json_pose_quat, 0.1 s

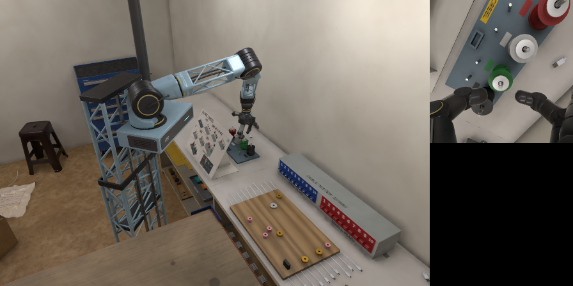R 332 682 118, -1 0 -100, 23 97 0, 45, tips 0 -35 158, 30 124 157, 0 33 160, -30 123 159. Base. Camera 759 -1016 1156, -30 79 -53, 94 34 -2
{"arm": {"position": [0.332, 0.682, 0.118], "rotation": [0.003, -0.117, -0.993, -0.001], "gripper": 0.045, "thumb": [0.000, -0.035, 0.158], "index": [0.030, 0.124, 0.157], "middle": [0.000, 0.033, 0.160], "ring": [-0.030, 0.123, 0.159]}, "base": [0.000, 0.000, 0.000]}

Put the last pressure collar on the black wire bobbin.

{"arm": {"position": [0.346, 0.657, 0.143], "rotation": [0.003, -0.117, -0.993, 0.001], "thumb": [0.000, -0.035, 0.159], "ring": [-0.030, 0.125, 0.157]}}
